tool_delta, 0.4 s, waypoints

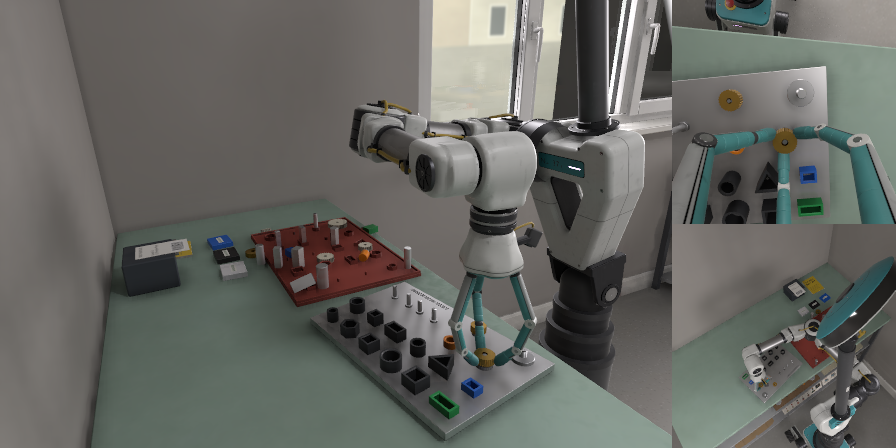R 201 426 567, 1 100 0, -4 0 -100, 24, tips 0 -17 199, 17 10 200, -16 9 199. Base. Camera 1301, -2 34 94, 100 5 0

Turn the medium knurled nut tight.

R500500500500500603485t500507498i487495496m512494496 B500500500
